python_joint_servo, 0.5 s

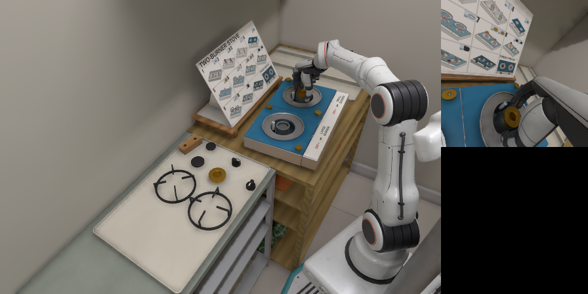R joints 28 19 89 -9 39 -14, 681 -305 98, 1 -3 -100, 90 -43 2, 72, tips 21 20 177, 34 113 178, 9 113 178, -13 56 91, -30 55 84. Torso joints 353. Base. Camera -77 595 942, 60 -36 -71, -58 -81 -8
arm.servo_j([0.490, 0.324, 1.560, -0.150, 0.684, -0.245])
arm.gripper.move(0.072)
arm.move_thumb(0.021, 0.020, 0.177)
arm.move_index(0.034, 0.113, 0.178)
arm.move_middle(0.009, 0.113, 0.178)
arm.move_ring(-0.013, 0.056, 0.091)
arm.move_little(-0.030, 0.055, 0.084)
torso.move(0.353)
base.move(0.000, 0.000, 0.000)

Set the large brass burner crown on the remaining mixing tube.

arm.servo_j([0.462, 0.274, 1.549, -0.200, 0.755, -0.218])
arm.move_ring(-0.014, 0.057, 0.093)
